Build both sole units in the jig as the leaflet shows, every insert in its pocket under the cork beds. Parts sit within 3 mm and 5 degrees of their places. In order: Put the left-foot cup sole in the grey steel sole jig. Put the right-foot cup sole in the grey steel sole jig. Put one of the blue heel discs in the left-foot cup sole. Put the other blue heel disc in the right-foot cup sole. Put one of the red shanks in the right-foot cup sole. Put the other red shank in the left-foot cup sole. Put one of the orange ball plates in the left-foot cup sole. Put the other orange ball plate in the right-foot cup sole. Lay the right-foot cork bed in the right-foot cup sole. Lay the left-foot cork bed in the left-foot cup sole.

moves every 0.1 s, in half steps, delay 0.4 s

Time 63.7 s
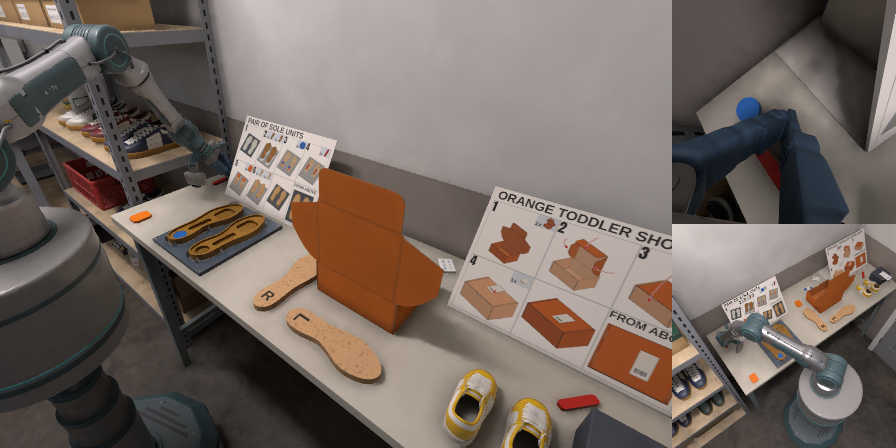C533 R397648559549582531502534406000e354522477

R501482496500500498500
R500486498
hold
R501496496
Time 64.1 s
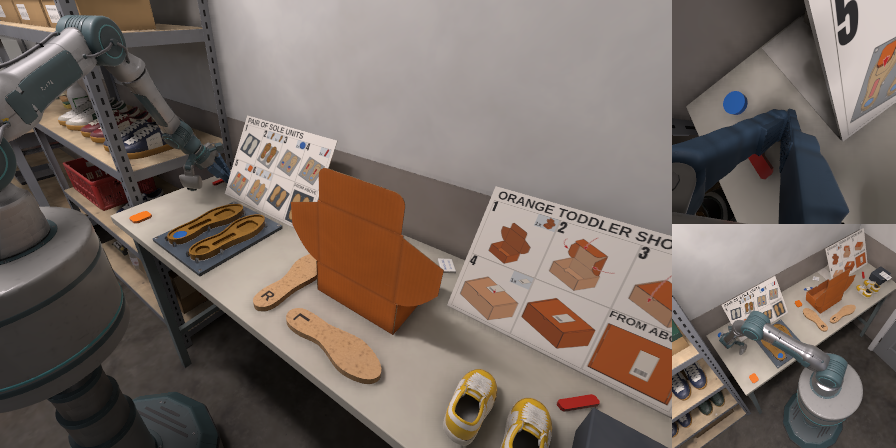C533 R396648552549582530501534406000e353518475

hold
hold
hold
R508496527494504509500
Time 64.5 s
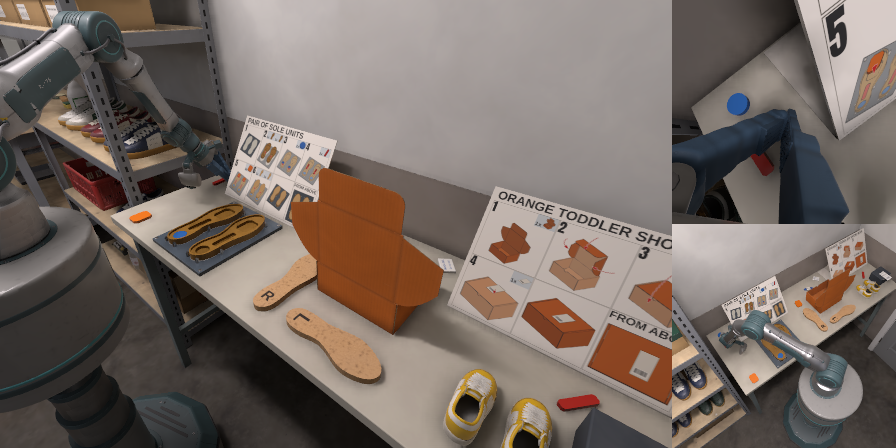C533 R396645552550581531502534406000e353516474

R517496558488506516500
R521498581486506523500
R517504580487506526500
R514506569490506522500
R510510552494504517500
R505512530498502510500
